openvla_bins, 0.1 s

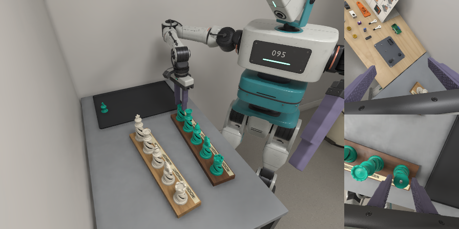R 43 -49 1026, 2 79 62, -54 -51 67, 47. L 260 99 331, -41 89 21, -91 -39 -13, 128. Camera 1506, -1 -79 -62

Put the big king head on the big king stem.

116 121 126 126 126 131 93 128 128 128 128 128 128 255
